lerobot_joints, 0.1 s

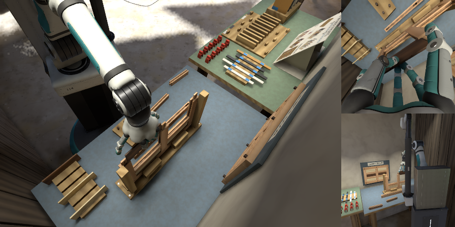R joints -14 17 98 4 66 -9, 565 143 314, -2 6 -100, 93 36 0, 3, tips 0 -10 147, 89 -29 145, 6 7 147, -7 7 147, -89 -29 145. Torso joints 649. Base. Camera 845 70 934, -46 27 -85, 44 89 5
{"j1.pos": -13.9, "j2.pos": 17.3, "j3.pos": 97.7, "j4.pos": 4.0, "j5.pos": 65.6, "j6.pos": -8.7, "grip.pos": 2, "thumb_x.pos": 0.0, "thumb_y.pos": -10.0, "thumb_z.pos": 147.0, "index_x.pos": 89.0, "index_y.pos": -29.1, "index_z.pos": 145.3, "middle_x.pos": 5.6, "middle_y.pos": 6.9, "middle_z.pos": 147.4, "ring_x.pos": -6.5, "ring_y.pos": 7.4, "ring_z.pos": 147.3, "little_x.pos": -89.0, "little_y.pos": -29.0, "little_z.pos": 145.0, "t1.pos": 649.0, "forward.pos": 0.0, "left.pos": 0.0, "turn_left.pos": 0.0}

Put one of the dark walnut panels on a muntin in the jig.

{"j1.pos": -13.9, "j2.pos": 19.0, "j3.pos": 99.4, "j4.pos": 4.2, "j5.pos": 62.2, "j6.pos": -9.1, "grip.pos": 0, "thumb_x.pos": -1.0, "thumb_y.pos": 3.1, "thumb_z.pos": 139.7, "index_x.pos": 89.5, "index_y.pos": -29.4, "index_z.pos": 145.1, "middle_x.pos": -4.3, "middle_y.pos": -7.0, "middle_z.pos": 137.3, "ring_x.pos": 0.3, "ring_y.pos": -2.2, "ring_z.pos": 140.7, "little_x.pos": -89.8, "little_y.pos": -29.0, "little_z.pos": 145.1, "t1.pos": 648.9, "forward.pos": 0.0, "left.pos": 0.0, "turn_left.pos": 0.0}
